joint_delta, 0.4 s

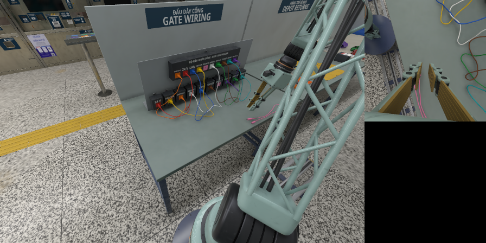R joints 60 32 108 18 53 -140, 432 -529 105, 13 28 -95, 92 -38 1, 21. Torso joints 18. Base. Head -29 44. Camera 52 170 631, 62 -34 -70, -48 -88 0

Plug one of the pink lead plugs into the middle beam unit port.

R509513495467502452500 B500500500
